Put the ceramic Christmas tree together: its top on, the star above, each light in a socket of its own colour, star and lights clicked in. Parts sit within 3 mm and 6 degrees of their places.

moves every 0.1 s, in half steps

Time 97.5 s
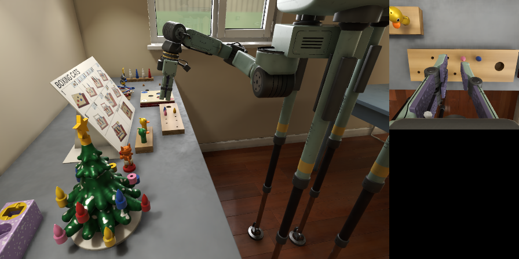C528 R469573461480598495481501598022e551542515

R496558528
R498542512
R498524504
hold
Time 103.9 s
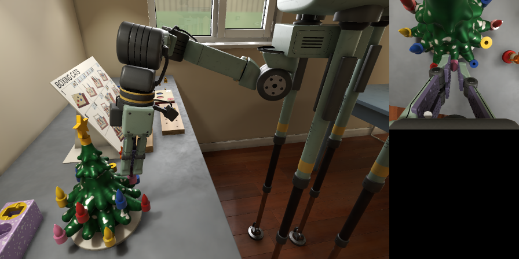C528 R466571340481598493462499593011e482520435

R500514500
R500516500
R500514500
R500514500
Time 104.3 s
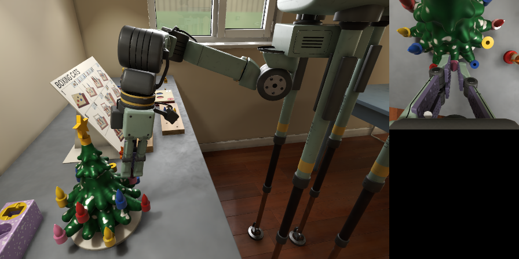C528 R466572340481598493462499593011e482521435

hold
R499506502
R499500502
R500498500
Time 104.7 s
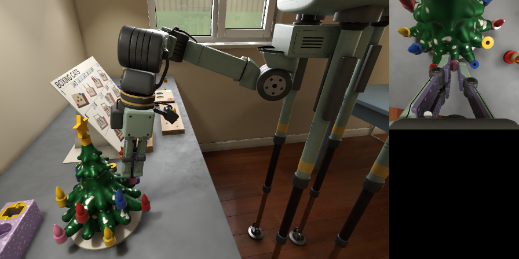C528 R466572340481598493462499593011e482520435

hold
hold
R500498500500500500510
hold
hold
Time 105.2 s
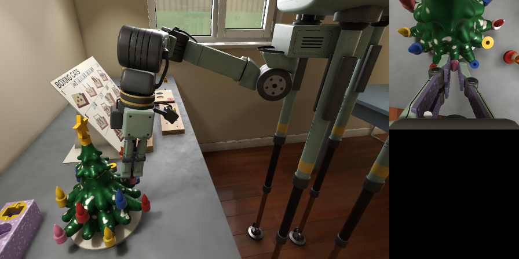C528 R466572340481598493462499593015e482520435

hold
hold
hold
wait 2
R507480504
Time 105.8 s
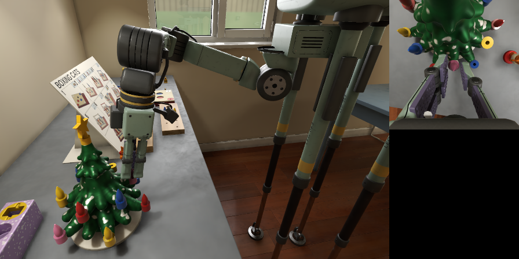C528 R466572340481598493462499593021e482520435

R516458509
R526434523
R532424542
R529424577500502500500
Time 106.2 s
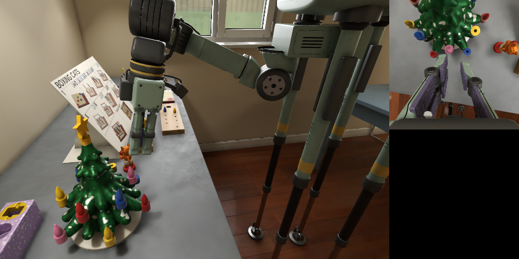C528 R471560345481598493462499593021e484514439

R523434608
R515452631501504498500
R508468641501506498500
R500486641501508498500
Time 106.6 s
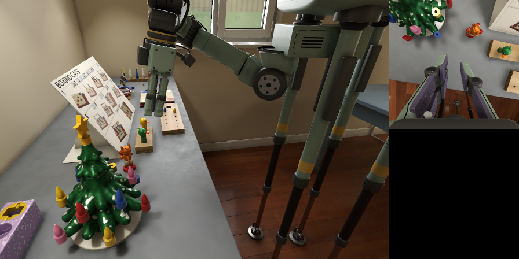C528 R474549374480598493465500594021e492512462

R497496644501508498500
R495504647501508498500
R492510648501508498500e587526616
R489516645501508498500e599520606
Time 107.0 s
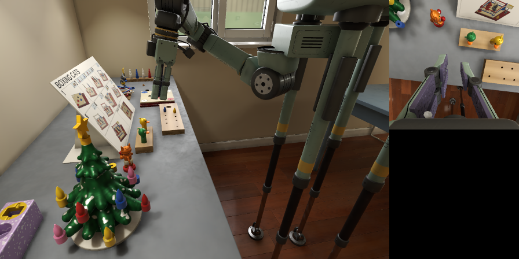C528 R473550403480598493470500596021e506519487

R487520645503508499500e614508596
R485526644503508499500e609524584
R487530641503506499500e600536571
R487536636500506500500e605526557
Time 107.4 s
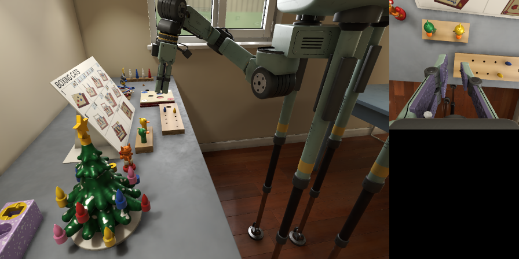C528 R470555433480598495475500597021e529524505

R486542638500508500500e603528549
R486546634500508500500e585540537
R485554631502506501500e568558530
R487562616502504501500e558558523
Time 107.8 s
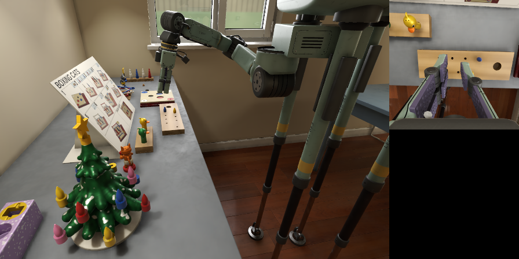C528 R468564458480598495479501598021e548533514

R490570602502504501500
R493570576
R495568552
R497556526
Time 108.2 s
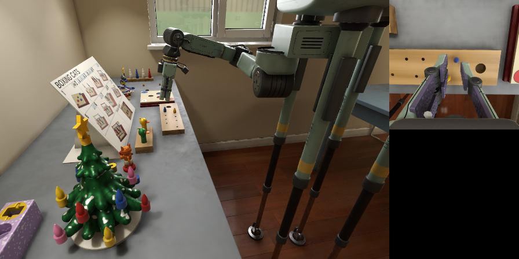C528 R466580475480598495481501598021e557544516

R499544511
R499522502
hold
hold
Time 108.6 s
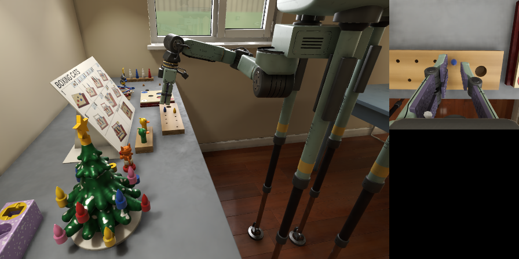C528 R466584476479598496481500598021e558547517

R500500500
R500502500
R500512500
R501524498501500498500
R500530500
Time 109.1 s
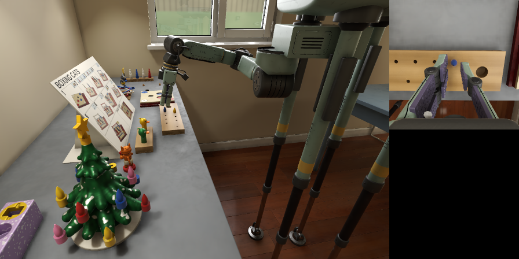C528 R466586476480598496481500598021e558548517

R500532500
R500528500
R500524500
R500514500
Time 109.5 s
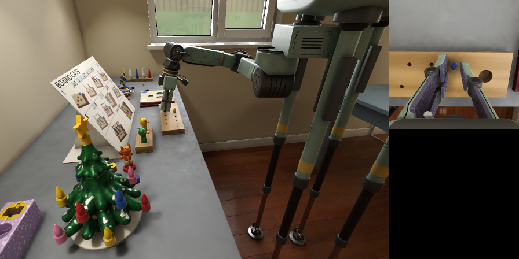C528 R466592476480598496481500598021e558551517

hold
R500500500
hold
R500500500500500500479
hold
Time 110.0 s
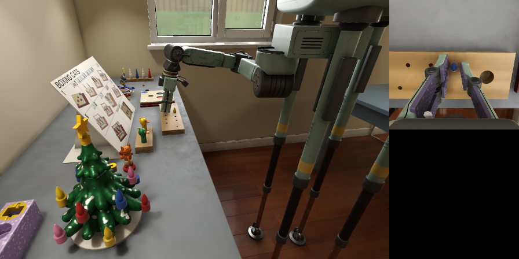C528 R466593476480598496481500598018e558551517

hold
hold
hold
hold
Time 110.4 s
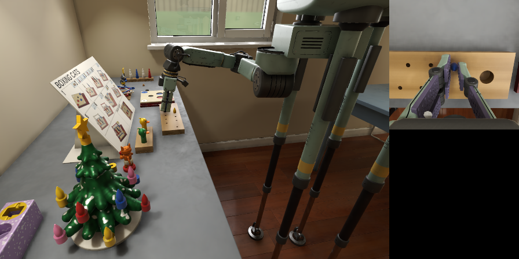C528 R466593476480598496481500598012e558551517

hold
hold
R500478500
R499454497
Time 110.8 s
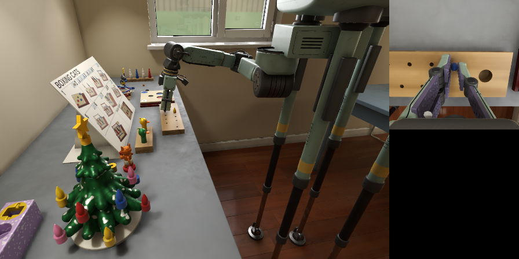C528 R466590476480598496481500598012e558550517

R501428482
R501412464500498500500
R502410430500492500500
R502418401498486499500
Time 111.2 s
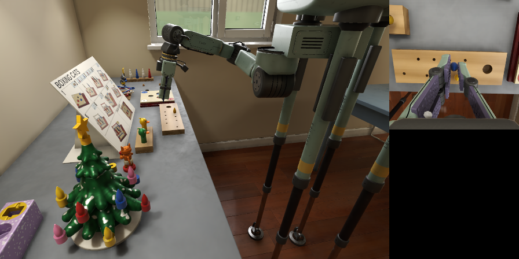C528 R467573466480598496477499597012e553540516

R502432376498482499500
R502446367500478500500
R504460363500476500500
R504468359498476499500
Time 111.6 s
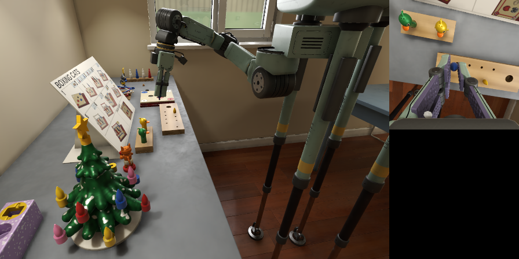C528 R467562438481598493463499593012e537530510

R504478359498478499500
R503484356498476499500
R502492358498476499500
R501496357498478499500
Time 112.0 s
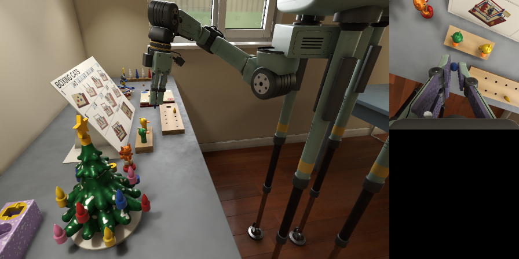C528 R468559412483598491449500586012e516522496

R501504357497478501500
R500510354499476502500
R497518359499478502500
R494526365497480501500
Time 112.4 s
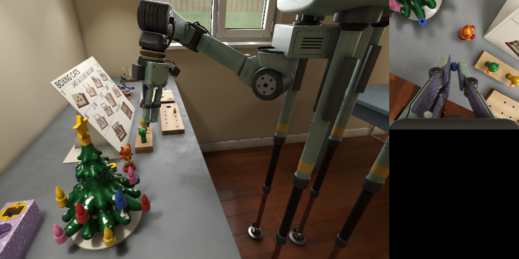C528 R468561378485598488435499576012e498517475

R489538373497484501500
R486548388499490502500
R484554412499494502500
R483556436
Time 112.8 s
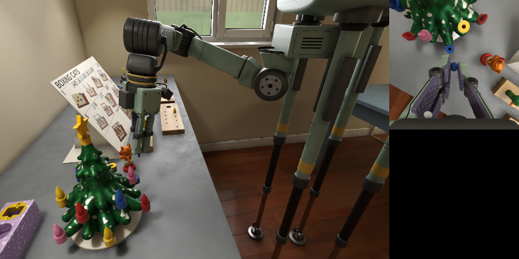C528 R466571357486598487430499571012e487519455

R483548461
R485538481
R492522493
hold
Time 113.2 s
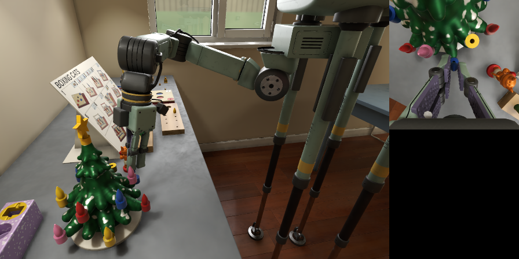C528 R463577352486598486430500571012e484523450

R500500500
R500500500
R500502500
R500508500
R502516501
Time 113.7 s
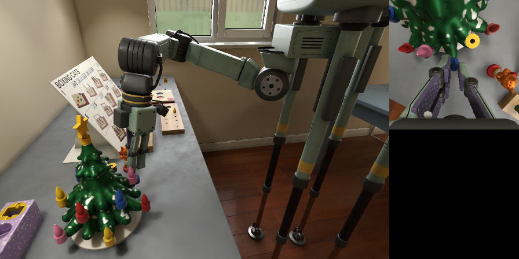C528 R463578352486598486430500571012e484523450

R502518501
R499518502
R499516502
R500514500
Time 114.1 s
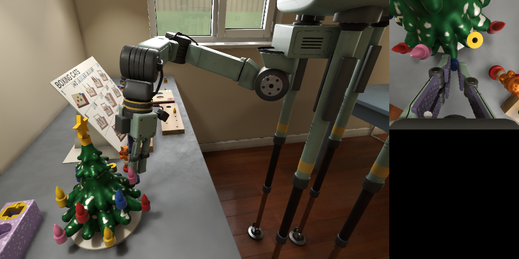C528 R464582353486598486430500571012e483525451

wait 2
R500500500
hold
R500502500
R500508500
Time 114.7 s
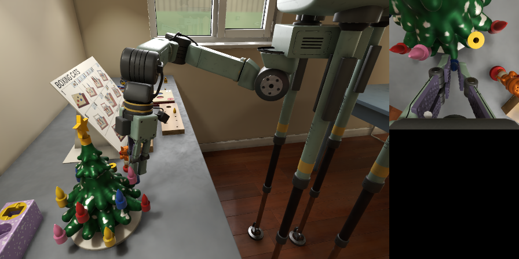C528 R464583353486598486430500571012e483525451

R500514500
R500516500
R500516500
hold
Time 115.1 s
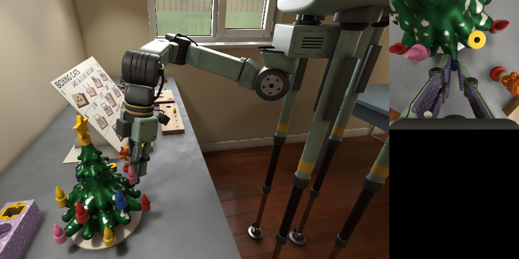C528 R464584353485598486430499571012e483526451

R500514500
R500508500
R500502500
R500500500
hold
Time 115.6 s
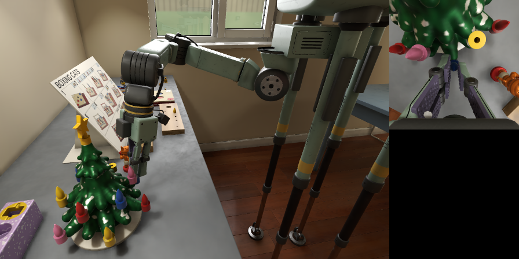C528 R464584353485598486430499571012e483526451

hold
R500500500501500498510
hold
hold
hold
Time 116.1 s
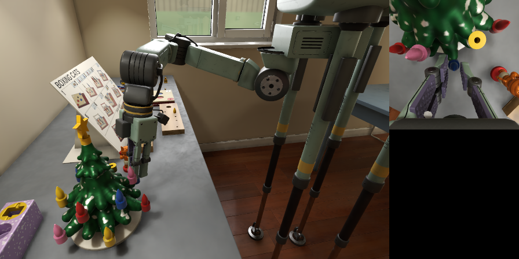C528 R464584353486598487430500571020e483526451

hold
hold
R506480506
R511460513
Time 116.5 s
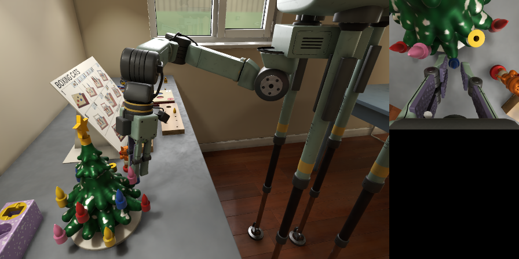C528 R464582353486598487430500571022e483525451

R520436529
R524424547500502500500
R526422578500508500500
R525432605500512500500
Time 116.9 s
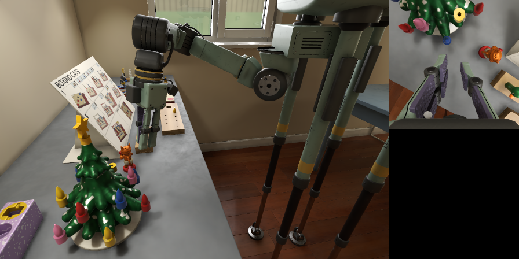C528 R469566366485598487432500574022e489519460

R521448625500518500500
R518462635500522500500e577490613
R514474637500522500500
R513482639501522498500
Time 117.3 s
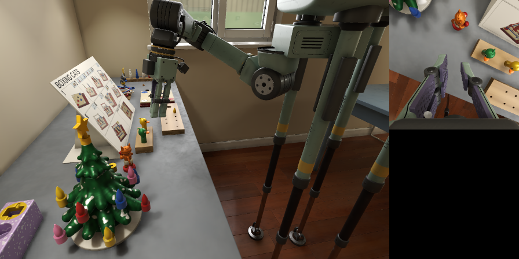C528 R473559393482598488444500583022e504517483

R510490644501524498500
R510496640501524498500
R510502640501524498500
R510508644501524498500
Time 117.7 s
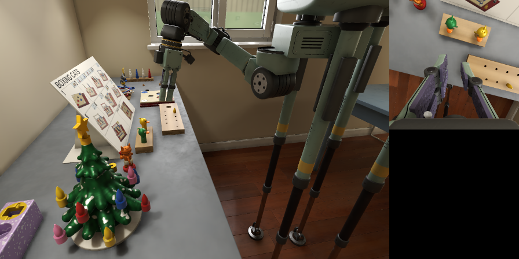C528 R475558422481598491458501591022e525524503

R507516643500524500500e611540560
R507524643502524501500
R508534639502522501500
R508544632503520499500
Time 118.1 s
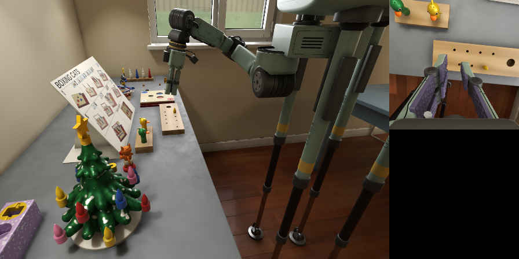C528 R477564452479598494474501596022e547534514

R507558620501518498500
R506564601502512501500
R504570577502506501500
R503564549
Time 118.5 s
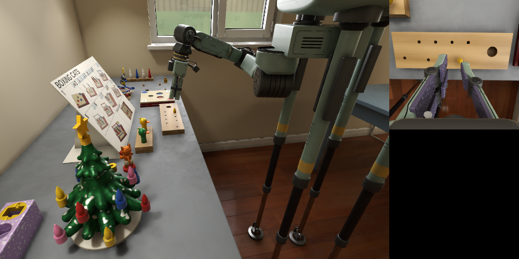C528 R478577471479598495481501598022e563546517

R500554525
R500542512
R500524504
hold
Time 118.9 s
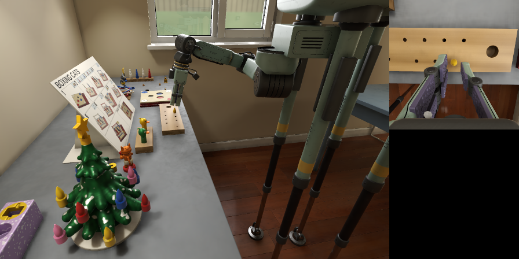C528 R478584473479598496481500598022e566552517

hold
hold
R501510498501502498500
R501522498
R499532497
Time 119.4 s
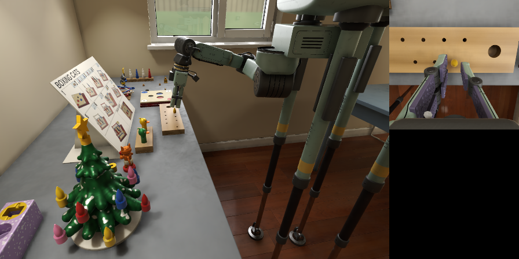C528 R478587473480598496481500598022e566552517

R500532500
R500528500
R500524500
R500516500
